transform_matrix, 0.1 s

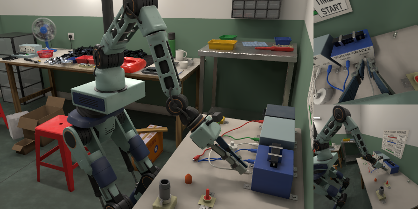R 674 -110 835, 76 13 -64, 17 -99 0, 12. Camera 906 -906 1359, -53 77 -36, 83 56 -2
matrix: 0.630 0.172 0.757 0.674 0.113 -0.985 0.130 -0.110 0.768 0.003 -0.640 0.835; gripper: 0.012

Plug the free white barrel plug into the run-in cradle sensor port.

matrix: 0.626 0.171 0.761 0.679 0.111 -0.985 0.130 -0.109 0.772 0.003 -0.635 0.836; gripper: 0.000
